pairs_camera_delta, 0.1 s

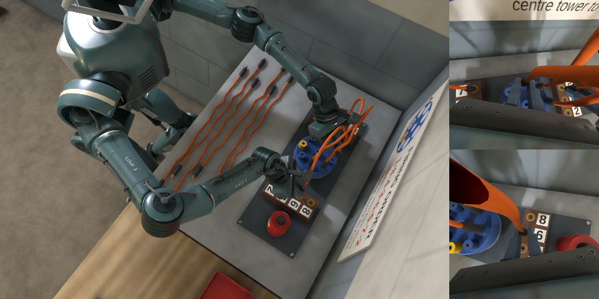R 218 117 1107, 55 43 72, -14 89 -42, 14. L 323 6 1108, 33 78 54, -80 53 -28, 14. Base. Camera 1139, 3 -42 -90

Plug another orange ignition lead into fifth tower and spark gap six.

R: position x=+0 y=+0 z=+0 rotation rx=-0.1 ry=+0.0 rz=+0.0 grip=-14 | L: position x=+1 y=+0 z=+0 rotation rx=+0.1 ry=+0.1 rz=+0.0 grip=-14 | base forward=+0 left=+0 turn_left=+0.0
